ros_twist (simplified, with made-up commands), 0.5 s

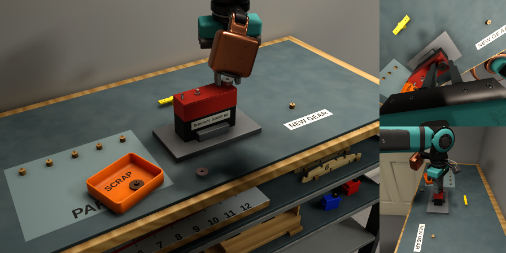R 637 359 130, 0 0 -100, -37 -93 0, 29. Camera 6 755 520, 74 -36 -56, -45 -89 -2

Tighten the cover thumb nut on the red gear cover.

twist: {linear: {x: -0.001, y: 0.000, z: -0.001}, angular: {x: 0.00, y: 0.00, z: -1.96}}
gripper: {position: 0.016}
